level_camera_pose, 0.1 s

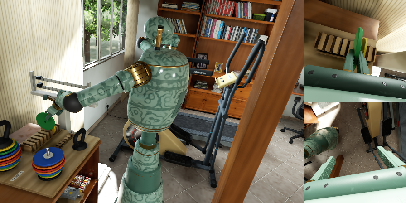R 213 388 1715, 0 100 0, 37 0 93, 110. L -577 676 1083, -59 80 12, 17 -3 98, 10. Base. Camera 853, 5 41 91, 99 -12 0
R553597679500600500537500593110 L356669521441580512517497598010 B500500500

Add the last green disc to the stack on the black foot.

L361660516435575516504482598000
